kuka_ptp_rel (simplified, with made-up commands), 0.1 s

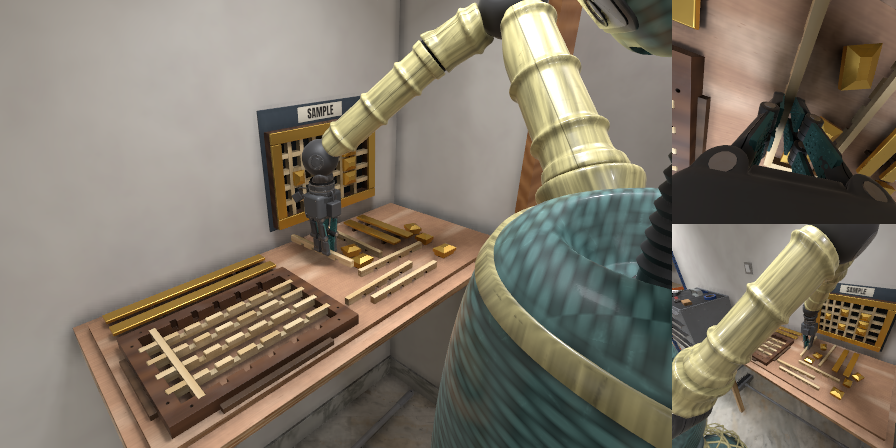R joints 150 35 8 111 -48 -49 33, 673 -389 61, -1 0 -100, -15 -99 0, 11. Torso joints 511. Camera 96 336 533, 55 -73 -41, -81 -59 -3

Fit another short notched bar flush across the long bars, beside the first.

PTP_REL {A1 0.53, A2 -1.03, A3 0.71, A4 0.40, A5 0.93, A6 -0.37, A7 0.64}
GRIP(0.5)
